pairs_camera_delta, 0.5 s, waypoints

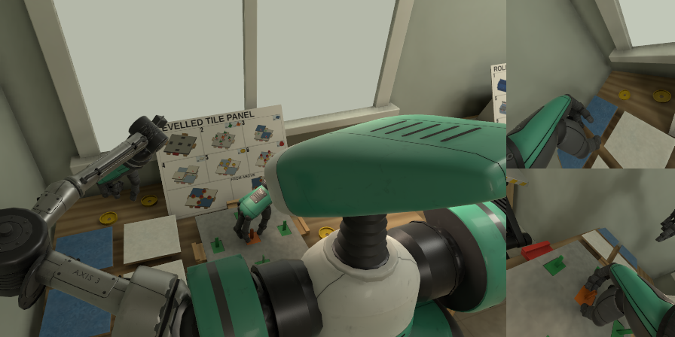R 1 180 988, -7 83 55, -84 25 -48, 28, tips 15 27 124, 24 69 125, 7 70 125, -10 41 63, -22 41 56. L -318 66 883, -1 80 60, 99 10 -13, 15, tips 15 -26 124, 15 -68 125, 6 -44 74, -10 -40 66, -21 -39 59. Base. Camera 798, 0 -80 -60

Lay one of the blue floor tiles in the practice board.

R: position x=-2 y=-8 z=-5 rotation rx=+0.0 ry=+0.2 rz=-0.1 grip=-1 thumb thumb_x=+0 thumb_y=+0 thumb_z=+0 index index_x=+0 index_y=-2 index_z=+0 middle middle_x=+0 middle_y=-2 middle_z=+0 ring ring_x=+0 ring_y=-1 ring_z=+2 little little_x=+1 little_y=-1 little_z=+2 | L: position x=+0 y=+0 z=+0 grip=+1 thumb thumb_x=+0 thumb_y=+0 thumb_z=+0 index index_x=+0 index_y=+0 index_z=+0 middle middle_x=+0 middle_y=+0 middle_z=+0 ring ring_x=+0 ring_y=+0 ring_z=+0 little little_x=+0 little_y=+0 little_z=+0 | base forward=+0 left=+0 turn_left=+0.0
